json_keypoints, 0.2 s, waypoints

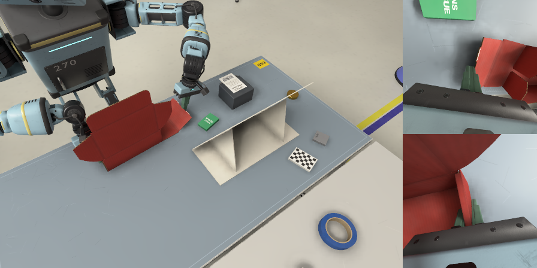R 541 -113 25, 44 0 -90, 1 -100 0, 9. L 511 291 41, 1 -26 -96, 0 -96 26, 0. Base. Camera 1196 -115 879, -49 36 -80, 59 81 0
{"right": {"points": [488.4, -113.2, 132.6, 540.6, -98.0, 24.6, 540.9, -127.3, 24.7]}, "left": {"points": [510.3, 322.6, 156.3, 511.2, 281.3, 43.2, 511.2, 300.6, 38.0]}, "base": [0.0, 0.0, 0.000]}

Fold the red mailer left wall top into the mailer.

{"right": {"points": [488.5, -114.1, 121.9, 540.8, -99.3, 14.0, 541.1, -127.3, 14.0]}, "left": {"points": [512.2, 325.3, 153.9, 512.5, 268.8, 47.5, 512.6, 287.2, 39.7]}, "base": [-0.1, -0.1, 0.000]}
